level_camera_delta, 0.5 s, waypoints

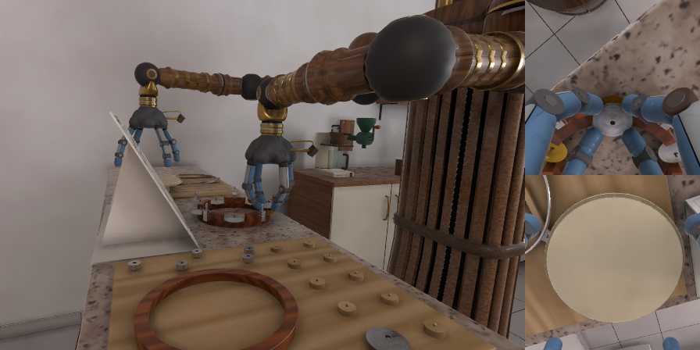R -390 129 1074, 0 100 0, -65 0 -76, 195, tips 0 -110 179, 109 0 179, 0 109 179, -109 0 179. L 24 203 809, 0 100 0, 53 0 -85, 39, tips 0 28 179, 28 0 179, 0 -31 180, -30 -1 179. Base. Camera 1121, 1 16 99, 100 -3 0

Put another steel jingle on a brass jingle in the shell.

R500500500500500500500t500500500i500500500m500500500r500500500 L500515500500500500485t500491496i489500495m500514494r513501494 B500500500
